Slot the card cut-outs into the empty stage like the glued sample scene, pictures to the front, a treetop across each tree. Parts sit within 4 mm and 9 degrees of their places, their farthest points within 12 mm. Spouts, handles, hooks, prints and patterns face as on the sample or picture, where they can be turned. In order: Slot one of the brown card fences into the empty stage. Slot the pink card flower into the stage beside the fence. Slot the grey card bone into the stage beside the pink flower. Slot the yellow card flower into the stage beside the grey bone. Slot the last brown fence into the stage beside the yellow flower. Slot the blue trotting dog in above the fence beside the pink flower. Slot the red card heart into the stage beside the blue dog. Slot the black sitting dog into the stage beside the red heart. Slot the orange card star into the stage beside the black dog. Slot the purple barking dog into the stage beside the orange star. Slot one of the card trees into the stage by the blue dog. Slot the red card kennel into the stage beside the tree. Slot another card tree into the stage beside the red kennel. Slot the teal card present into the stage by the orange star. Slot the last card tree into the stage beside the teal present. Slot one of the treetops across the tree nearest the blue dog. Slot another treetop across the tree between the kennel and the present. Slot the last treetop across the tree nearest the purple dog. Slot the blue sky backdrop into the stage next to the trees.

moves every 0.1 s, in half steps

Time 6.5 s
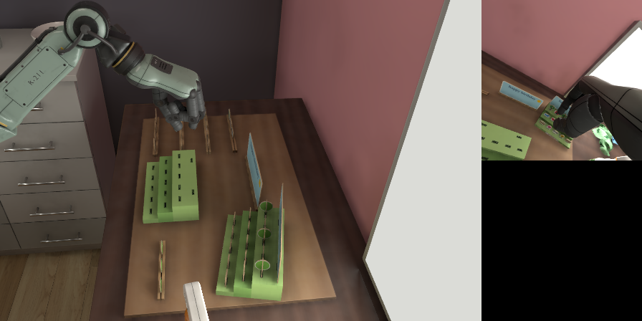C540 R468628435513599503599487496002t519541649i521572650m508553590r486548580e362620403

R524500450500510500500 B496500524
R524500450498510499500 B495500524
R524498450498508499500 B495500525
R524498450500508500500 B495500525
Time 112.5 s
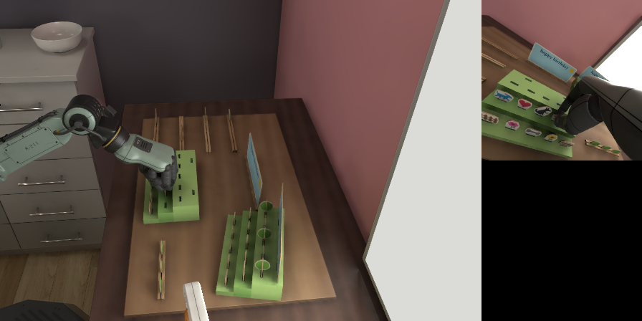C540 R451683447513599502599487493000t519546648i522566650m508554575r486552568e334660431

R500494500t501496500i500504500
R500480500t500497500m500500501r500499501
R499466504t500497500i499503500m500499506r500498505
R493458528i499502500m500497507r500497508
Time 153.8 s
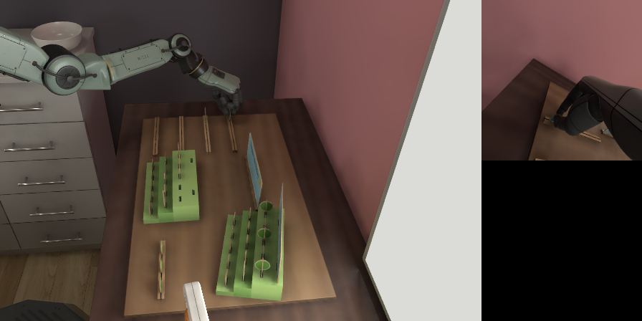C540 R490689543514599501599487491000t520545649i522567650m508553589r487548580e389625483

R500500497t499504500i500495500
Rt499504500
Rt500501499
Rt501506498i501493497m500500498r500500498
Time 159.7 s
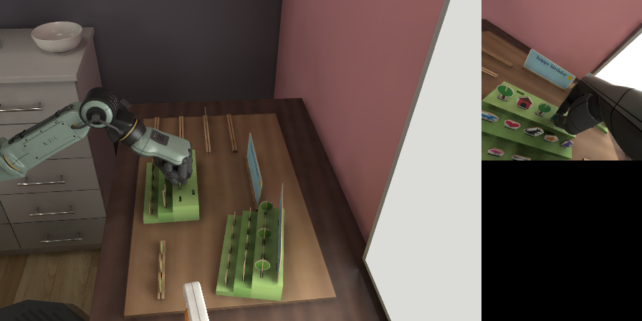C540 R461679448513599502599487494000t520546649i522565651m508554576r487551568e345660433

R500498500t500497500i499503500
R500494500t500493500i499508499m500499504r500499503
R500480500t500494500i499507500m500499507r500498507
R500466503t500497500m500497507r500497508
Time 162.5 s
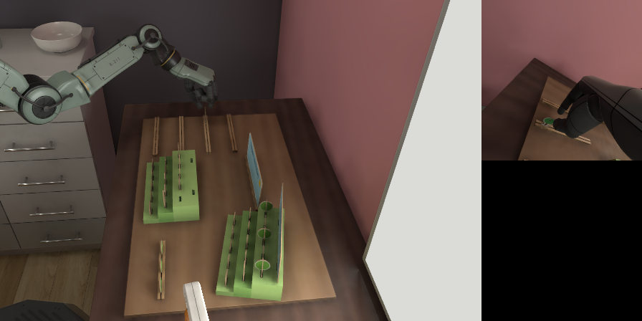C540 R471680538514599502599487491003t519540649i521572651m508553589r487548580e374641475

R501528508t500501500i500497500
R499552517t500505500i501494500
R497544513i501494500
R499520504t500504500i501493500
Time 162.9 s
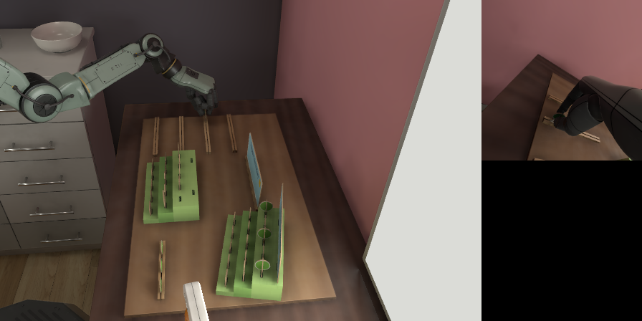C540 R471688541514599502599487491000t519545649i522567651m508553589r487548580e374640476

R500506500t500504500i500494500
Rt500504500
Rt500501500
Rt500504498i501494498m500499499r500500499
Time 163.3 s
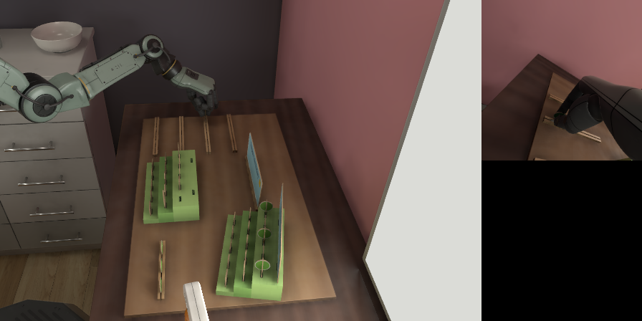C540 R471688541514599502599487491000t519546649i522564651m508553589r487548580e374640476

Rt501509496i502489496m500499496r500500497
R500498500t501513495i502486495r500500496
R498484499m500500496
R498464499t502512496i502488496m500500496r500500496
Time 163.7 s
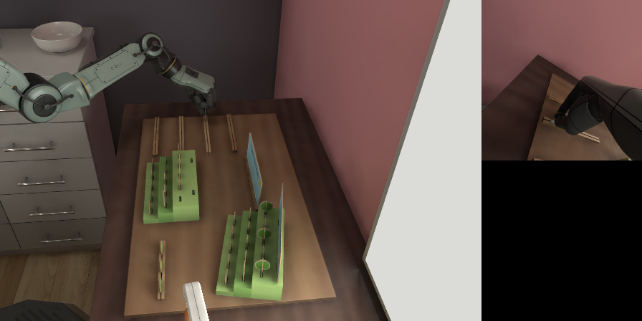C540 R471686541514599502599486491000t519547648i522562650m508552585r487548576e374640476

R500440497m500500496
R501422493m500500496r500500497
R499410479m500500496r500501497
R497412459
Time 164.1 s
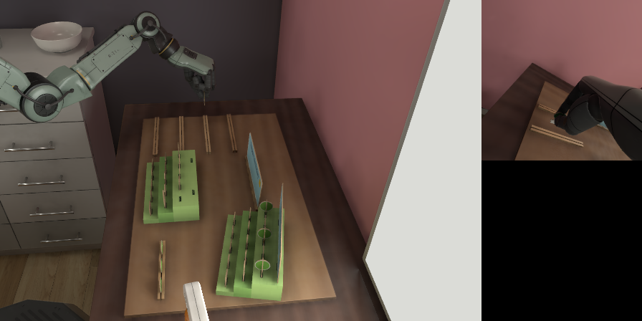C540 R471668537514599502599486491000t519547648i522562650m508552580r487549572e375640475

R495442432m500500496r500501497
R492476407
R492496394m500501498r500501497
R492502394
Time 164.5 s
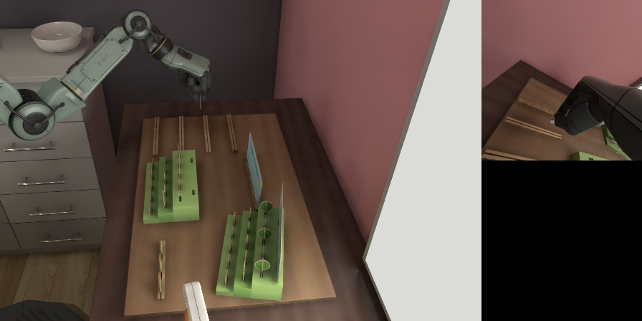C540 R469663517514599502599486491000t519547648i522562650m508553576r487550569e372646466

R490504393
R490502393m500501499r500502499
R492502394499500502500
R492502394
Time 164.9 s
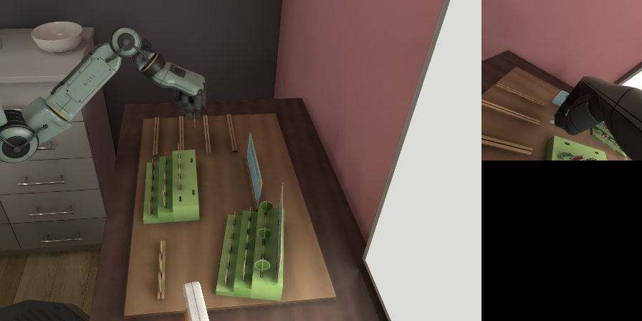C540 R467663494514599502599487492000t519547648i522562650m508554576r487552567e366652453

R492502394
R492500394
R492500394
R491500396
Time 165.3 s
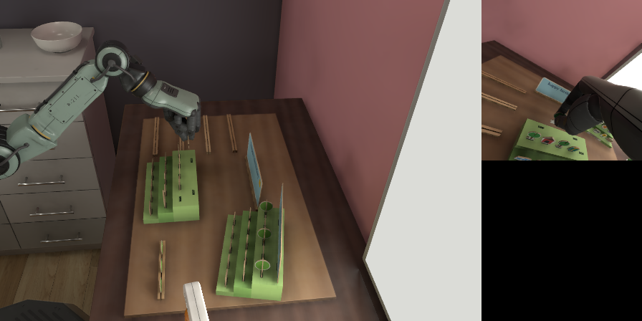C540 R464663470513599502599487492000t519547648i522562650m508554575r487552567e359656442

R491500396
R492502394
R492504394
R491512401
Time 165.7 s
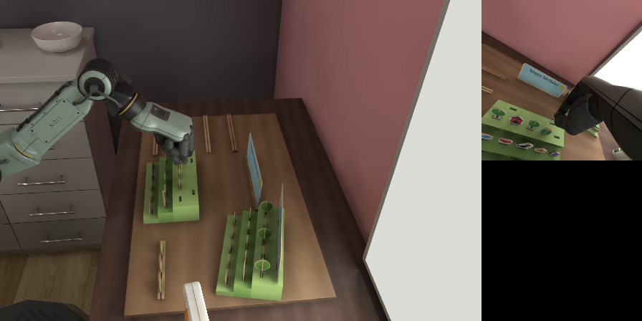C540 R462664447513599502599487492000t519547648i522562650m508554575r487552567e354658435

R494534427
R496556456
R498554480
R499538494
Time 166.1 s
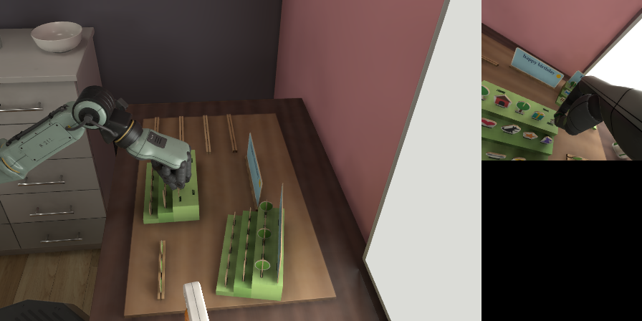C540 R461674438513599502599487491000t519547648i522562650m508554575r487552567e347659432

R500518500
hold
hold
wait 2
R502500501t503512496i502489496
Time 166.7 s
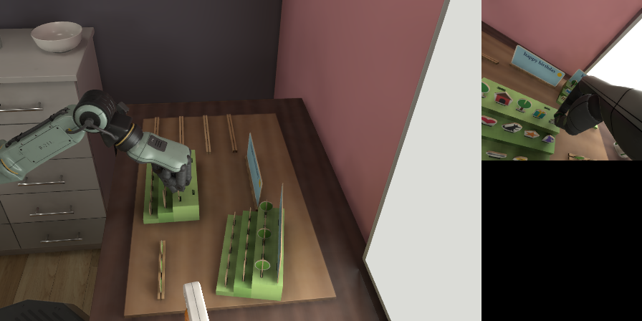C540 R461675438513599502599487491000t519547648i522562650m508554575r487552567e346659432

R503502502500502500500
hold
R500500500500502500500
R500500500
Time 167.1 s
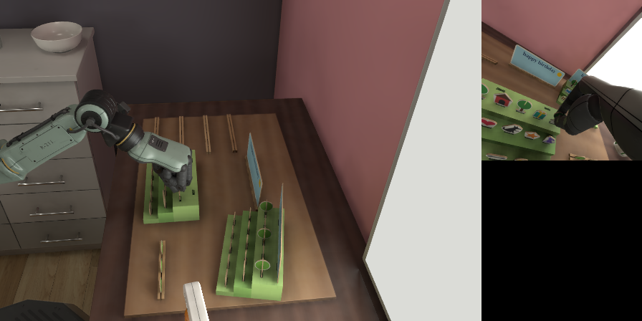C540 R462676438513599501599487490000t520547648i523562650m508554575r487552567e346659432

hold
hold
R501504498
R504506498
R502506497
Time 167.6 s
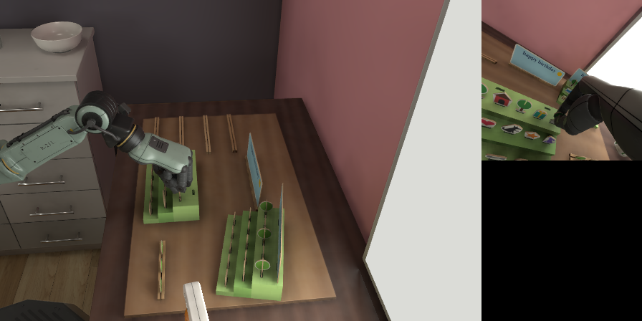C540 R462676438513599502599487490000t520547648i523562650m508554575r487552567e346659432

R501502498
hold
hold
R499506502
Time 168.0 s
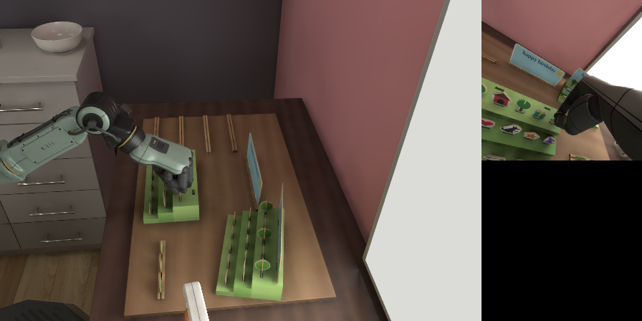C540 R462677438513599502599487490000t520547648i523562650m508554575r487552567e346659432

R497512500
R498510499
hold
hold
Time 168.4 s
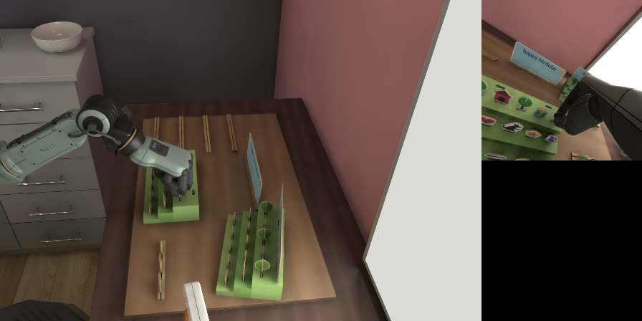C540 R462678438513599502599487490000t520547648i523562650m508554575r487552567e346660432

R500500500t503509497i501492497
R500502500t501503499i500497499
Rt500499500i500501500
hold
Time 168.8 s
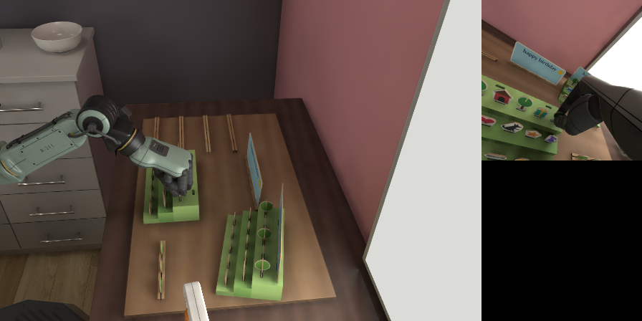C540 R462679438513599502599487490000t520546648i522563650m508554575r487552567e345660432

Rt500499500i500501500
Rt500499500
R500500500t500497500i500503500
R500494500t500494500i499508499m500499504r500498503
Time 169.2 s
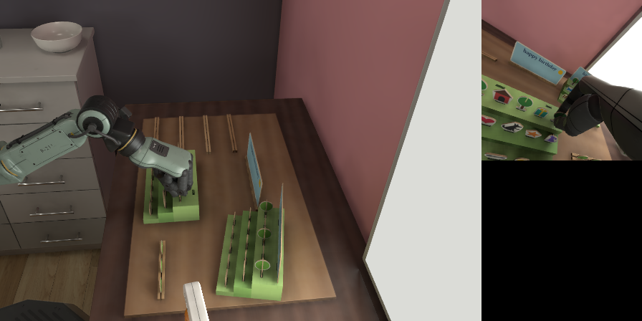C540 R462679438513599502599487490000t519544648i522564650m508554575r487552567e345660432

R500480500t500494500m500498508r500497507
R498464496498500499500t500497500i499506500m500498509r500497509
R493454477487500497500m500500504r500498508
R487452452474500497500t500502501m500500503r500500506
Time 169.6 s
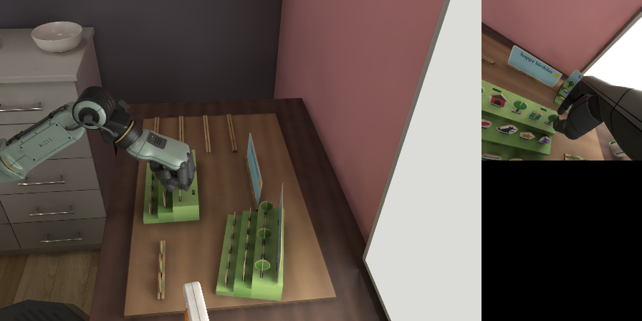C540 R462672435514599497598485490004t519539648i521572650m508552584r487548576e347659432

R480470425471500498500t500502500m500500503
R475492406470498496500r500500502
R475520403468498498500m499500503
R477542416468500498500m499500503
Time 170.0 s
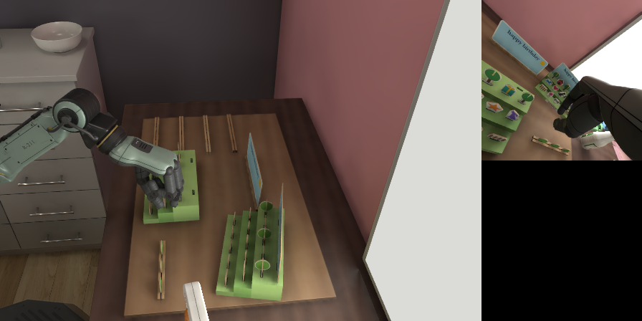C540 R456669416516595475598482495002t519541648i521572650m508552587r487548580e342660430

R485564445470500496500
R491576473471500495500m500501502
R496564489480500497500
R498542499
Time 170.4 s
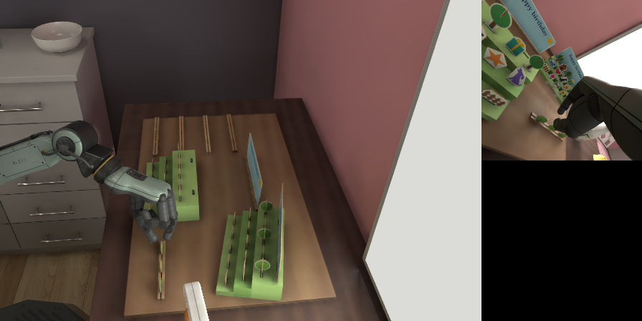C540 R454683407518588457598479499002t519541648i521572650m508552590r487548580e331660431

R499522502
hold
hold
hold
hold
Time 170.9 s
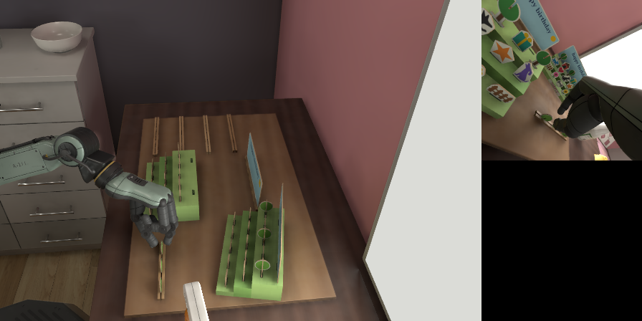C540 R454686407519588457598479499002t519541648i521572650m508553590r487548580e330660431

R501512508i500499500
R500524516t500504500i500496500
R498522512
R499514504i500495500
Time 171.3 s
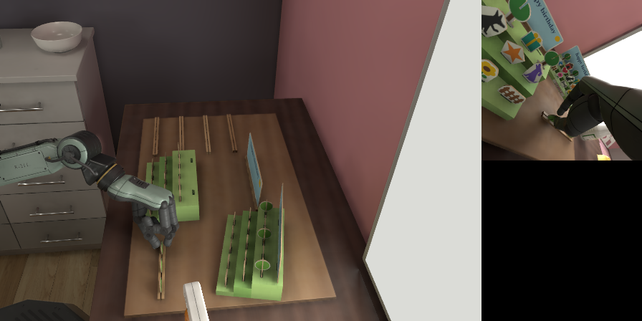C540 R454689409519588457598479499000t519544648i522569650m508553590r487548580e329660431

R500508500t500503500i501495500
Rt500503500i501495500
Rt500503500i501495500
Rt500501500i500497500
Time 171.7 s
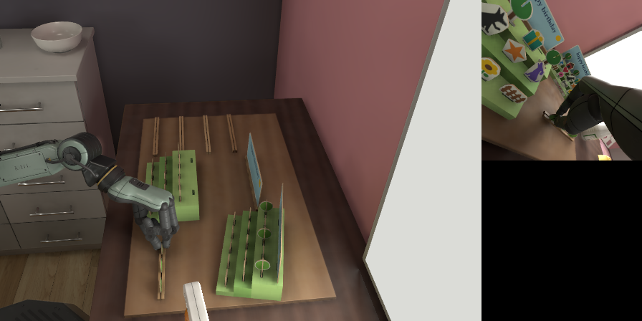C540 R454690409519588457598479499000t519546649i522565651m508553590r487548580e329660431

Rt501503499i501495498m500500499r500500499
Rt501508497i501491496m500499496r500500497
Rt502512496i502488495r500500496
Ri502489496m500500496
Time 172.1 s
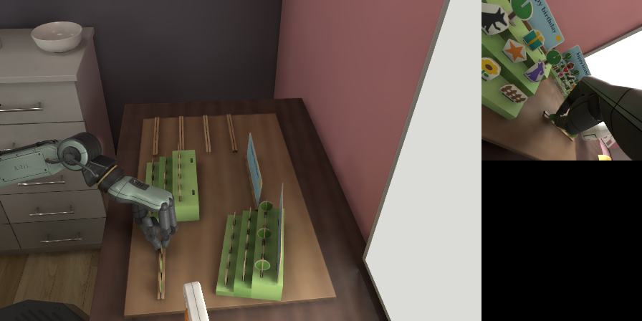C540 R454690409519588457598479499000t519547648i522563650m508552586r487548576e329660431

R500492500m500500496r500500496
R499482502m500500496
R499470502m500500496r500500497
R500460500500498500500m500500496r500501497
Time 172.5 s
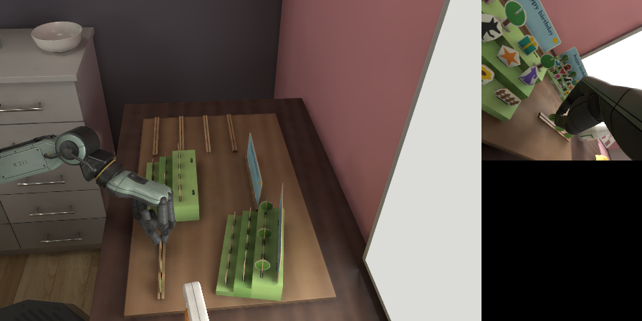C540 R454685409519588457598479499000t520547648i523563650m508552582r487548573e330660431

R500450500502484501500
R499440502502470504500m500500496r500501497
R498434506502464504500
R498434512502462501500m500501497r500501497
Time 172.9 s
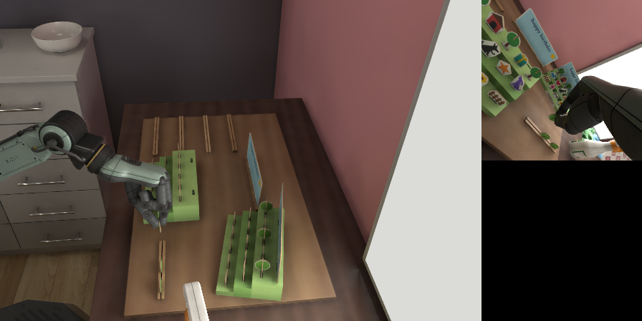C540 R454672410526589463596481521000t520547648i523563650m508552577r487550570e332660431

R500440523503462502500
R501448537503464502500
R500468551502464504500m500501499r500502499
R502488562502462504500
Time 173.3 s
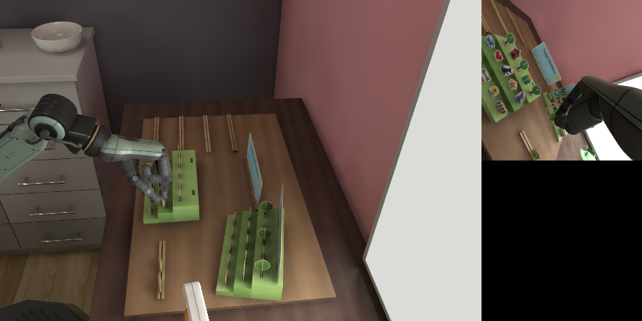C540 R454663420534590472586482547000t520547648i523563650m508554576r487551567e338660430

R501498567503462502500
R502500568505464504500
R502502568505464504500
R502502568503462502500
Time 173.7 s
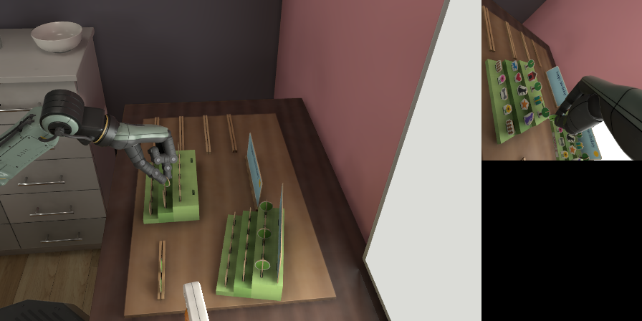C540 R455663435538591484570482569000t520547648i523563650m508554575r487552567e342660429

R503502567503462502500
R503500567503462505500
R502502568503462505500
R502502568505462504500
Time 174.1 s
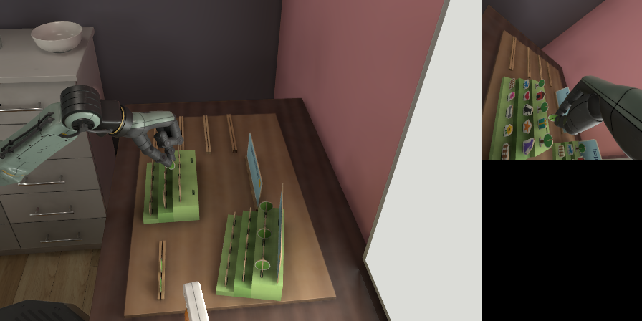C540 R456663451539592497548483586000t520547648i523563650m508554575r487552567e349659429

R503502567505464504500
R503500567503464502500
R505500568503462502500
R503502567502462504500
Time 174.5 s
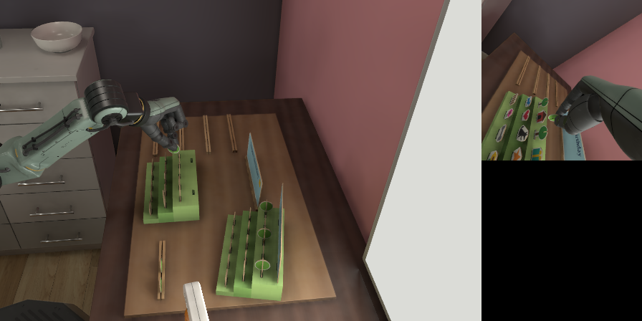C540 R457663466537593509522482596000t520547648i523563650m508554575r487552567e358657430

R504502562502462504500
R504502557505466504500
R502504545503480502500
R501508534
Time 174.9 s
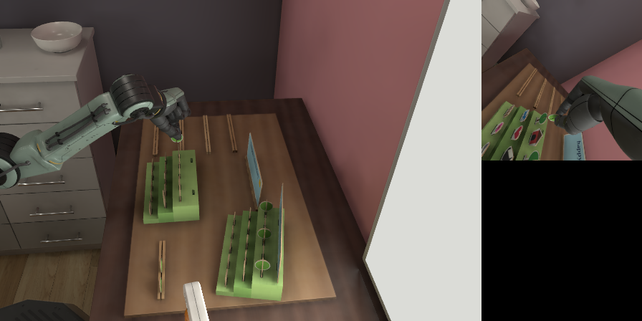C540 R457664478532593517503481598000t520547648i523563650m508554575r487552567e367654433

R501512518
R499514504
hold
R500502500
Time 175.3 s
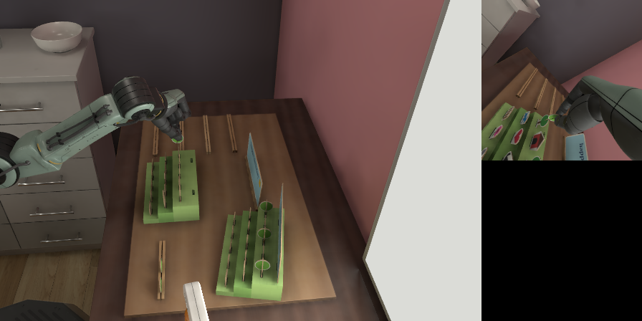C540 R457666479532593517503481598000t520547648i523563650m508554575r487552567e366654433

hold
hold
R498500499502500497500t502511496
R497502498505502494500
hold
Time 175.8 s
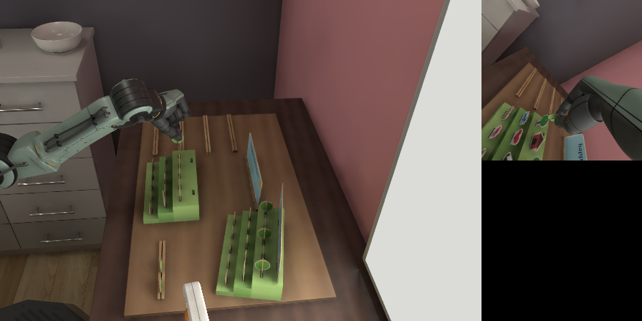C540 R457666479534592519503479598000t520548648i523563650m508554575r487552567e364655433

R499502502
R502504504
R506506505
R506506502
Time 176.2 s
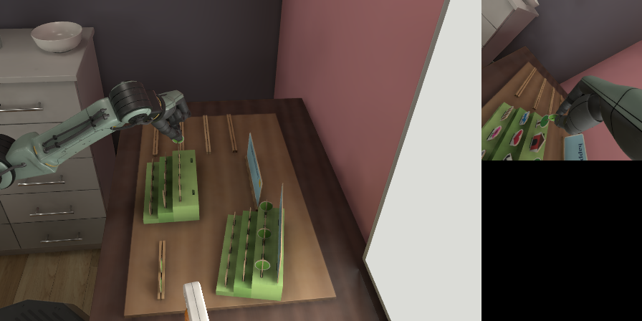C540 R458667480535592519504479598000t520548648i523563650m508554575r487552567e364655433

hold
hold
R498500499
hold
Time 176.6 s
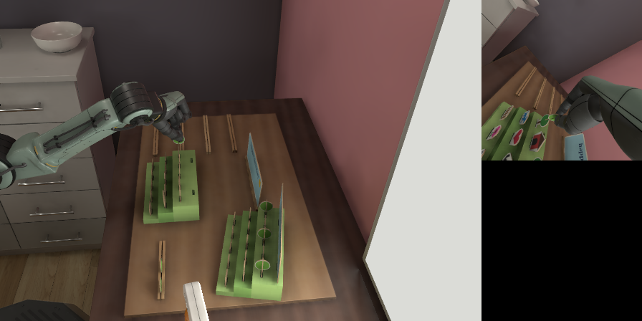C540 R458667480535592519504479598000t520548648i523563650m508554575r487552567e364655433

hold
R497510500
R497518500
R497514500
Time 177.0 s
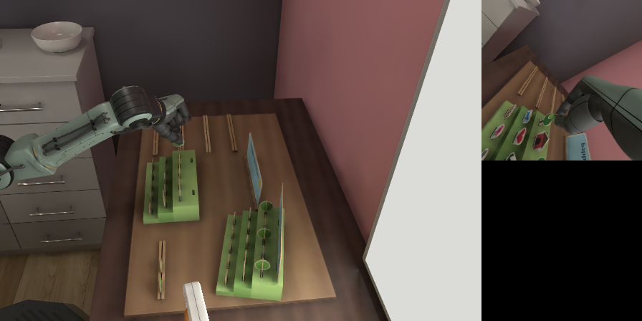C540 R457670480535592519503479598000t520548648i523563650m508554575r487552567e363656433

hold
hold
hold
R500504500t503511497
R500508500
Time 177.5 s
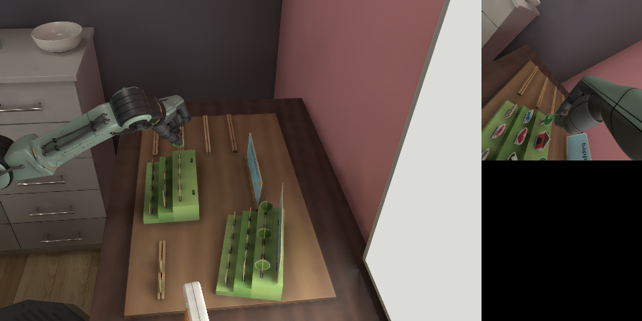C540 R457670480535592519504479598000t520548648i523563650m508554575r487552567e362656433

hold
R500502500
hold
hold
R496502499503500487500t502508497i501491497
